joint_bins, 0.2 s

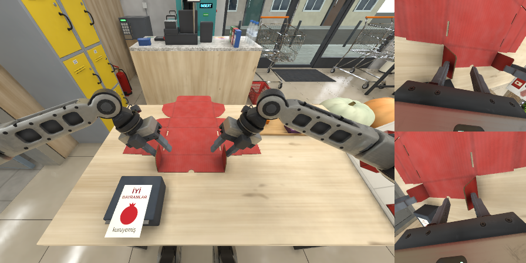R joints 60 46 -65 115 85 -76 63, 390 -82 77, 0 45 -89, 0 -89 -45, 50. L joints 63 53 -68 116 90 -74 57, 392 122 78, 0 -45 -89, 0 -89 45, 51. Torso joints 364. Base. Head 0 45. Camera 121 0 439, 71 0 -71, 0 -100 0

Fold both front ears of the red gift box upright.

121 118 126 124 123 141 129 116 126 120 120 125 126 145 130 117 127 128 128 128 128 128
